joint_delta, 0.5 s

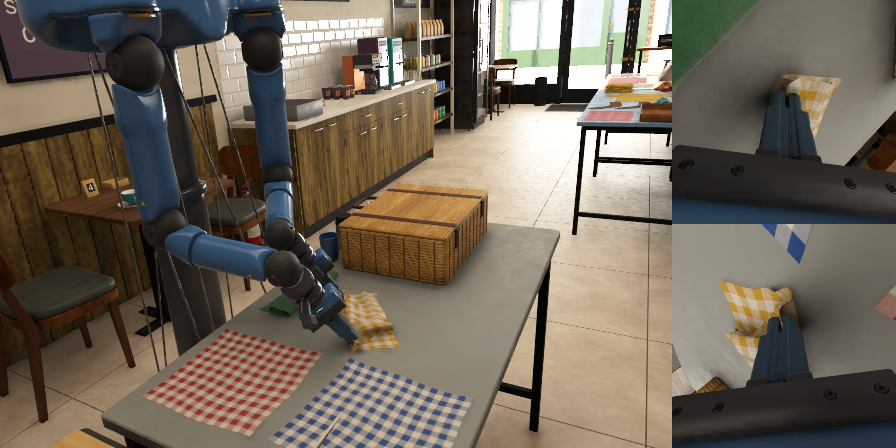R joints -3 -7 94 23 -57 -131, 488 -120 823, 47 35 -81, -65 -49 -58, 2. L joints -55 -7 92 -36 -87 6, 364 43 822, 47 35 -81, 62 52 59, 2. Torso joints 764. Base. Camera 993 -974 1451, -49 80 -34, 87 49 -7

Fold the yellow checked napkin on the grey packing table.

R502501498504498492518 L500500500500499500498 B500500500
